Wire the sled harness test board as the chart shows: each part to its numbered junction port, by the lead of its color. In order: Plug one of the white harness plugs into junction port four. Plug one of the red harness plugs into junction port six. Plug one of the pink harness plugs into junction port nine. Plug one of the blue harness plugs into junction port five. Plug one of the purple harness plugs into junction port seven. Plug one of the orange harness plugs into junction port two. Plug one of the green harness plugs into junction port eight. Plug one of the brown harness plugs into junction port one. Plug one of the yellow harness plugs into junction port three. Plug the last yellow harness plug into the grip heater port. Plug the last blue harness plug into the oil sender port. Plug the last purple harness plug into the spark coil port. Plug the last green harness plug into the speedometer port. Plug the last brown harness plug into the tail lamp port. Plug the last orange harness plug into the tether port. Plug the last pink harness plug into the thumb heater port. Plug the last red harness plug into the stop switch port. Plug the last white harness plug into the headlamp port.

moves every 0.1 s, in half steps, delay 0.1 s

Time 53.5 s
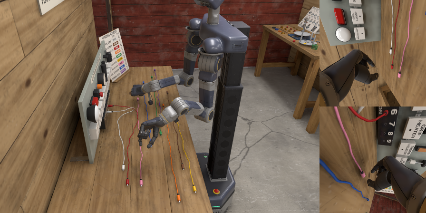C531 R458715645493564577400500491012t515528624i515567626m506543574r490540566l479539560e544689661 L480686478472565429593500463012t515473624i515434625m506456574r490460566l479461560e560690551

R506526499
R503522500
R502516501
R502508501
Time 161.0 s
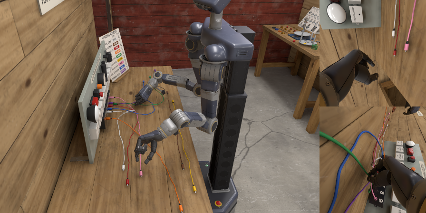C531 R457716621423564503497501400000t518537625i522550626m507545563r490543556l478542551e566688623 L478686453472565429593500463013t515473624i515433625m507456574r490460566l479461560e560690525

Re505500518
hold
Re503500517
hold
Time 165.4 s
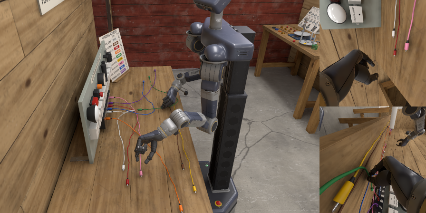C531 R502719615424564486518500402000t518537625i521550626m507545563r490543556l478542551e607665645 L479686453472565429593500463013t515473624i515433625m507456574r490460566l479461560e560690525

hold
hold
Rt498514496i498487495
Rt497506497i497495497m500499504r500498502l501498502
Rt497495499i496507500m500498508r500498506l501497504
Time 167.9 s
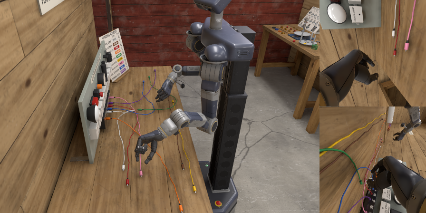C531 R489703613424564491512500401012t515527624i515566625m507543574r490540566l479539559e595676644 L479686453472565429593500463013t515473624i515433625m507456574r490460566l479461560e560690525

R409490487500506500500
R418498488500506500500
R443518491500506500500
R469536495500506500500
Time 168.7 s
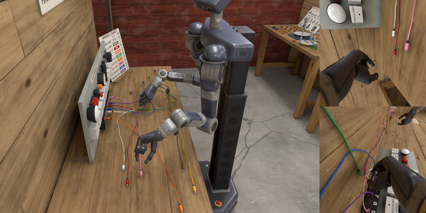C531 R466711611423564497504500400012t515527624i515566625m507543574r490540566l479539559e577686640 L479686453472565429593500463013t515473624i515433625m507456574r490460566l479461560e560690525

hold
hold
hold
R504514501500502500500
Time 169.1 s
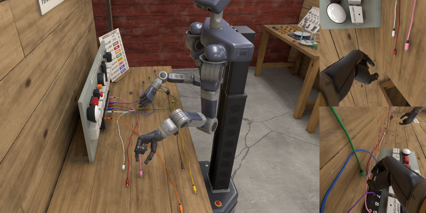C531 R466712611423564498503500400012t515527624i515566625m507543574r490540566l479539559e577686640 L478686453472565429593500463013t515473624i515433625m507456574r490460566l479461560e560690525

R506528499
R506530499
R504526501
R504522501
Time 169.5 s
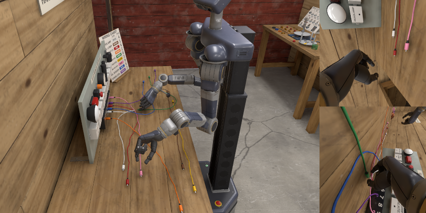C531 R467718611423564498502500400012t515527624i515566625m507543574r490540566l479539559e579685641 L479686453472565429593500463013t515473624i515433625m507456574r490460566l479461560e560690525

R503516500
R502508501
hold
hold
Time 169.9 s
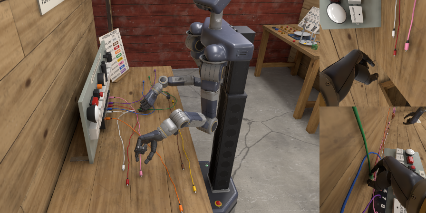C531 R467721611423564498503500400012t515528624i515566625m507543574r490540566l479539559e579685641 L479686453472565429593500463013t515473624i515433625m507456574r490460566l479461560e560690525

Rt500504500i500497500
Ri500496500
Rt500504500
Rt500504500i500496500
Rt500504500i500496500
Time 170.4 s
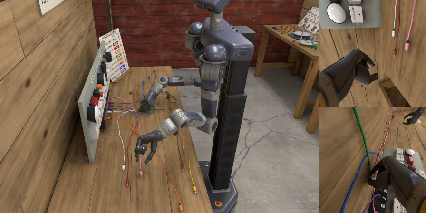C531 R467721611423564498502500400006t515532624i515563625m507543574r490540566l479539559e579685641 L478686453472565429593500463013t515473624i515433625m507456574r490460566l479461560e560690525

Rt500504500i500496500
R502500501500502500500t500504500i500495500
Rt500502499i500498499
Rt501507498i501493498m500500499r500500499l500500499
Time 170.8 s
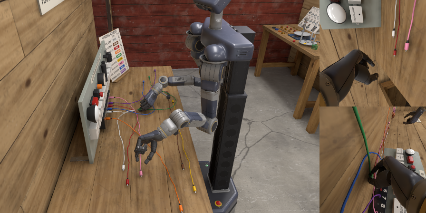C531 R467721611423564499502500400003t515534624i515561626m507543574r490540566l479539559e579685641 L479686453472565429593500463013t515473624i515433625m507456574r490460566l479461560e560690525

R502500501t502512496i502488496m500500497r500500497l501500497
Rt502514495i503486495
Rt502514495i503485495m500500497r500500497 L502498501
Rt501509498i502490497m500500497r500500497l501500498
Rt501510497i501489496m500500497l500500498
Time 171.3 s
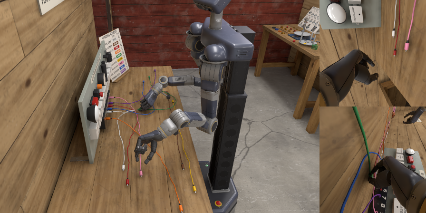C531 R467721610423564499502500400000t515536624i516560625m507544571r490540563l479539556e579685641 L478686453472565429593500463013t515473624i515433625m507456574r490460566l479461560e560690525

Rt501512496i501487495m500500497r500500497l500500498
Rt501511496i501489496m500500497r500500497l500500498
Rt501507498i501493498m500500497l500501498
R502496501m500500497r500501498l500501498
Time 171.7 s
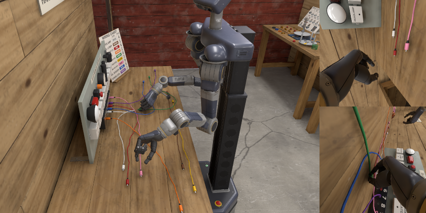C531 R467721611423564499502500400001t515536624i516559625m507544567r490540559l479539554e579685641 L478686453472565429593500463013t515473624i515433625m507456574r490460566l479461560e560690525

R502484501
R502466501m500501498l500501499
R500446503500498500500r499501499
R495430504
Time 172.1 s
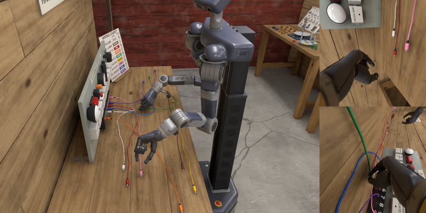C531 R467716611423564499502500400002t515535624i516560625m507544564r490541558l478541552e579685640 L478686453472565429593500463013t515473624i515433625m507456574r490460566l479461560e560690525

R480432511500498500500
R462444522500498500500
R441462535500498500500
R426480543500498500500
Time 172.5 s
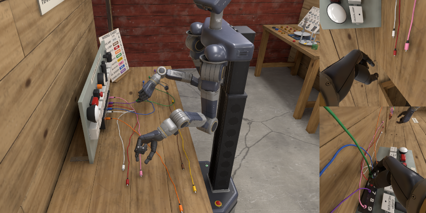C531 R461702614423564498504500400002t515535624i516560625m507545564r490542557l478541552e565689634 L479686453472565429593500463013t515473624i515433625m507456574r490460566l479461560e560690525

R418490547500496500500
R418492547
R420494541500498500500t501508498i501492498r500501500
R423498529500498500500t501510497i501490497r500501499
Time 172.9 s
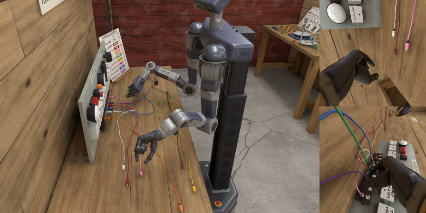C531 R442700624423564496506500400002t515535624i516560625m507545564r490542557l478541552e540689626 L478686453472565429593500463013t515473624i515433625m507456574r490460566l479461560e560690525

R430504512t502511496i502489496
R442510496t501513496i502487496m500500499r500501499l500501499
R456512486500498500500t502515495i503486495
R469510485t502516494i503485494
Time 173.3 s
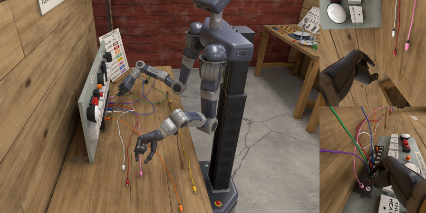C531 R427702626424564494507500400001t515536624i516559625m507545563r490543556l478542551e527685625 L478686453472565429593500463013t515473624i515433625m507456574r490460566l479461560e560690525

R481506492t501513495i502487495
Rt501508497i500492497
R500500500t501506498i500493498
Rt501507498
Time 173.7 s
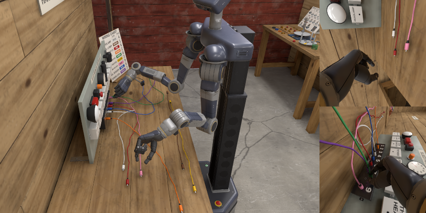C531 R423703624424564494508500400002t515535624i516559625m507545563r490543556l478542551e525684624 L478686453472565429593500463013t515473624i515433625m507456574r490460566l479461560e560690525

Rm500500501l501499501
Ri501493498
hold
hold
R500510500
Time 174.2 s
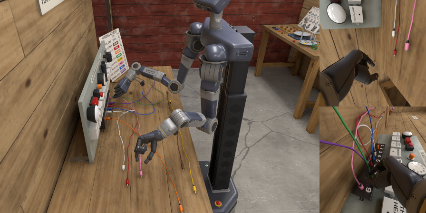C531 R423703624423564494508500400002t515535624i516559625m507545564r490543556l478541552e525684624 L478686453472565429593500463013t515473624i515433625m507456574r490460566l479461560e560690525

R497522500501500498500
R494524501
R494522501500500497500
R496514499
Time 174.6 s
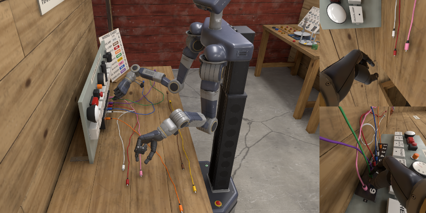C531 R422709624425565494508500400002t515535624i516559625m507545564r490543556l478541552e524684625 L478686453472565429593500463013t515473624i515433625m507456574r490460566l479461560e560690525

R494506498
R494502498
R496500499
R497498500
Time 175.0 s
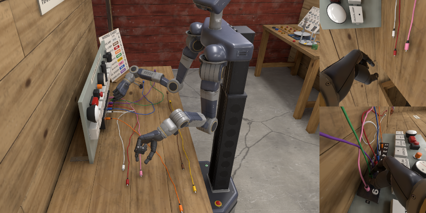C531 R420710623425566494508500400002t515535624i516559625m507545564r490543556l478541552e523684625 L478686453472565429593500463013t515473624i515433625m507456574r490460566l479461560e560690525

R496498502
R496498502
R493498503
R492496501t500509498i501491497
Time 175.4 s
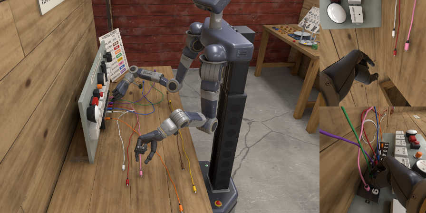C531 R419710624425566494508500400002t516535624i516559625m507545564r490543556l478541552e522683625 L479686453472565429593500463013t515473624i515433625m507456574r490460566l479461560e560690525

R490496503t500510497i502489496
R490498503t499512497i502488496m500500499l500501500
Rt499513496i502487496
Rt499515495i502485495
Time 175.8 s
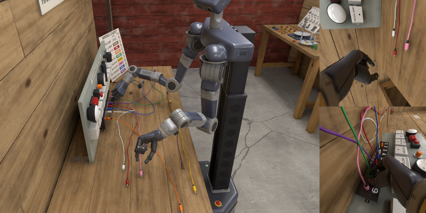C531 R418709624425566494508500400001t516536624i516559625m507545563r490543556l478542551e521683625 L479686453472565429593500463013t515473624i515433625m507456574r490460566l479461560e560690525

Rt500515494i503484494l500500499
hold
hold
R499498502
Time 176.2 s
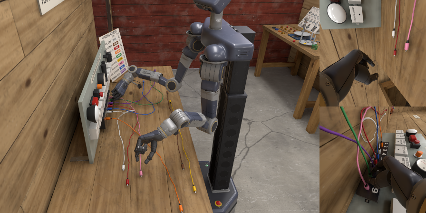C531 R418709624425566494508500400001t516536624i517559625m507545563r490543556l478542551e521682625 L479686453472565429593500463013t515473624i515433625m507456574r490460566l479461560e560690525

R502498501t499512496i501488496
R503500500t500504499i500496499
Rt500499500i500501500
R502498501t500498500i500502500
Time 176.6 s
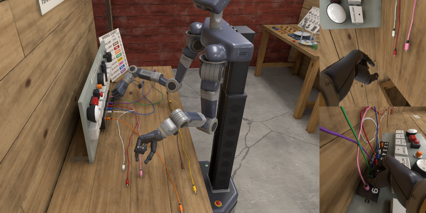C531 R419709624425566494508500400003t516535624i516560625m507545563r490543556l478542551e521683625 L478686453472565429593500463013t515473624i515433625m507456574r490460566l479461560e560690525

Rt500498500i500502500
hold
Rt500499500i500501500
hold
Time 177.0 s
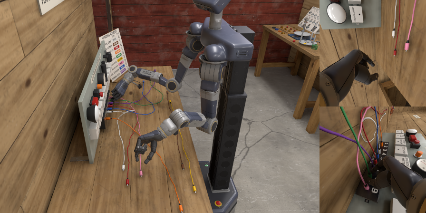C531 R418709624425566494508500400005t516533624i516562625m507545563r490543556l478542551e521683625 L478686453472565429593500463013t515473624i515433625m507456574r490460566l479461560e560690525

hold
Rt500499500m500499505r500500503l500499501
Rt499498500i499501500m499499506r500500504l501498505
Rm499500507r500499504l501498504
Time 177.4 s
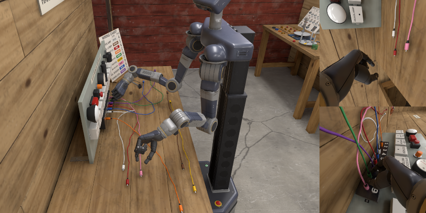C531 R418709624425566494508500400006t516532624i516562625m507544567r490543558l478541552e521683625 L478686453472565429593500463013t515473624i515433625m507456574r490460566l479461560e560690525

Rm499500506r500496505l501499506
R502500501m500500505r500497504
R504506501500500503500r500499504l500499504
R507510500499502504500m500500502r500500502l500500502
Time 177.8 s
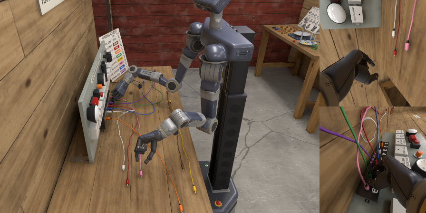C531 R419710624424565494508500400008t515531624i516563626m506543573r490540564l479539558e522683625 L478686453472565429593500463013t515473624i515433625m507456574r490460566l479461560e560690525

R508506499r500500502
R504500501m500500501
hold
Rt500503500i500496500
Rt500504500i500495500
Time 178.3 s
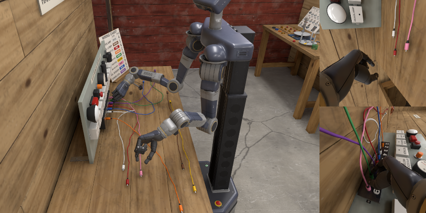C531 R419711624423564494507500400007t515531624i516563626m506543574r490540566l478539559e523684625 L478686453472565429593500463013t515473624i515433625m507456574r490460566l479461560e560690525

Ri500495500
Rt500503501i500499500
Rt500504499i501493498
Rt502518493i504480492m500500497r500501498l501500498
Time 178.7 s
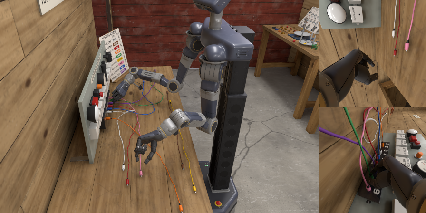C531 R419711624424564494507500400003t515534625i516560626m506543574r490540566l478540559e523684625 L478686453472565429593500463013t515473624i515433625m507456574r490460566l479461560e560690525

Rt503529486i506469485r500500497
Rt504532484i506467482m500500497l501500497
Rt504532484i505467482m500500497r500500497
R500496500m500500497r500500497l501500498
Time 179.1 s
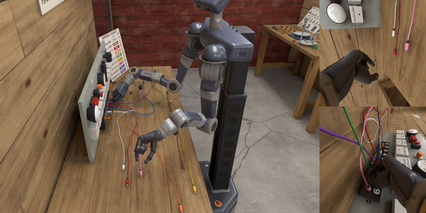C531 R419711624424564494507500400000t515536623i516558625m506544571r490540563l479540557e523684625 L478686453472565429593500463013t515473624i515433625m507456574r490460566l479461560e560690525

R497494500t505531485m500500497l500500498
R493494503m500500497r500500497l500500498
R489496505
R485494507500500503500m500500497r500501497l500501498
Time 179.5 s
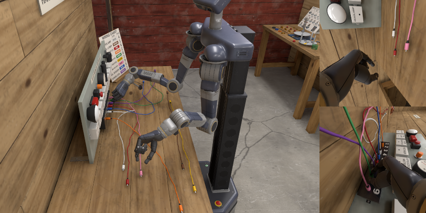C531 R419711624424565494508500400000t516536624i517558625m506544567r490540560l479540554e522683625 L479686453472565429593500463013t515473624i515433625m507456574r490460566l479461560e560690525

R481494506
R478494507m500500497l500501498
R477494508
R477494508m500501498r500501499l500501499
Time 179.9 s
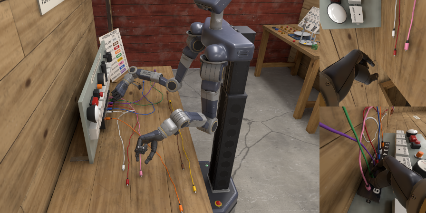C531 R417711624424565493509500400000t516537623i517558625m506544564r490540557l478541552e520682625 L479686453472565429593500463013t515473624i515433625m507456574r490460566l479461560e560690525

hold
R481494509
Rr499501499
hold
hold
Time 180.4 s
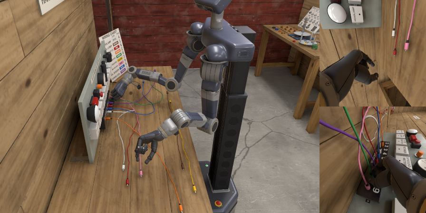C531 R417710624424565493509500400000t517537623i517558625m506545563r490542556l478542551e519682625 L479686453472565429593500463013t515473624i515433625m507456574r490460566l479461560e560690525

R492498504
R502500501t502523490i504474488r500501500e509502491
R502500501t501508497i501491497
Rt501500500i501501500r500499500
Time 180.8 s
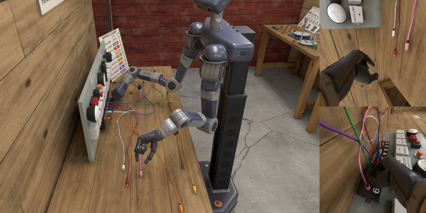C531 R418711624424564494508500400001t516536623i516558625m506545563r490542556l478542551e521682624 L478686453472565429593500463013t515473624i515433625m507456574r490460566l479461560e560690525

Rt501498500i501502500r500499500
R499498502t501497500i500503500
Rt500496500i499503500
Rt500497500i499503500
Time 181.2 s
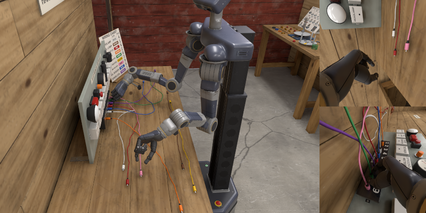C531 R417711624423564494507500400006t517533624i517562626m506545563r490541556l478542551e521682624 L478686453472565429593500463013t515473624i515433625m507456574r490460566l479461560e560690525

Rm500500501
R504496501t500499500m500499503r500499502l500499501
R512480501m500500502
R516464502t499498501i499501500m500500502l500500503
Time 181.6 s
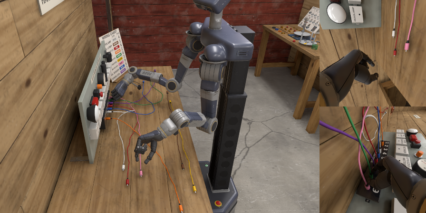C531 R418709624423564494507500400008t517531624i516564626m507544565r490541558l478541552e522683624 L478686453472565429593500463013t515473624i515433625m507456574r490460566l479461560e560690525

R514470500t499498501m500500502r500501504l500499503
R507484500t499498501m500499507r500500504
Rt499499500l500500502
Rr500500502l501498503
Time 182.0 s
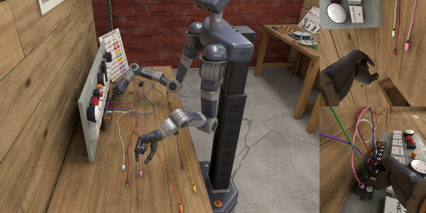C531 R420705624423564494507500400011t516529625i515566626m507543571r490541562l478540555e522683624 L478686453472565429593500463013t515473624i515433625m507456574r490460566l479461560e560690525

Rm500500502r500500502
R503498502m500500502r500500502l501499503
R506494502t500499500i500501500m500500502r500500502
R527480504r500500502
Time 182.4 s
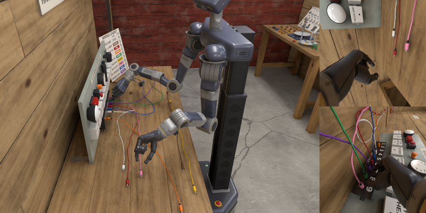C531 R420704624423564494507500400011t515528624i515566626m507543573r490541564l479539559e523683624 L478686453472565429593500463013t515473624i515433625m507456574r490460566l479461560e560690525

R548464505r500500502
R558456504t500499500l500500501
R554458504
R532474503
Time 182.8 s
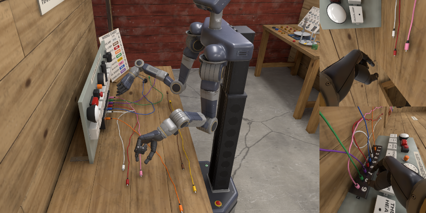C531 R431696625423564495507500400013t515527624i515567626m507543574r490541566l478539560e530686625 L479686453472565429593500463013t515473624i515433625m507456574r490460566l479461560e560690525

R510492502
R502500501
hold
B500499500
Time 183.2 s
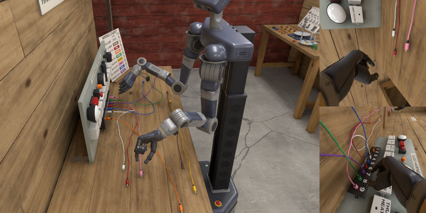C531 R432695625423564494507500400013t515527624i515567626m507543574r490541566l478539560e531686625 L478686453472565429593500463013t515473624i515433625m507456574r490460566l479461560e560690525

B498491500
B495476500
B491462500
B489454500
